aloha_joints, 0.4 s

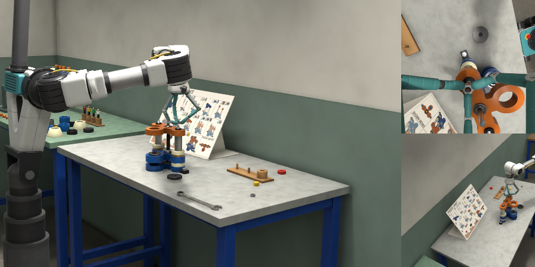R joints 108 32 -94 101 101 -91 -61, 606 -81 168, 0 0 -100, -65 76 0, 14, tips 0 -13 166, 11 6 166, -12 7 166. Torso joints 284. Base. Camera -711 -2015 644, 58 79 -21, 81 -59 1
[1.893, 0.550, -1.635, 1.765, 1.767, -1.587, -1.065, 0.08, 0.000, -0.013, 0.166, 0.011, 0.006, 0.166, -0.012, 0.007, 0.166, 0.284, 0.000, 0.000, 0.000]

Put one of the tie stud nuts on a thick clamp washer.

[1.877, 0.555, -1.642, 1.779, 1.750, -1.574, -1.058, 0.00, 0.000, -0.011, 0.165, 0.009, 0.005, 0.164, -0.008, 0.006, 0.165, 0.284, 0.000, 0.000, 0.000]
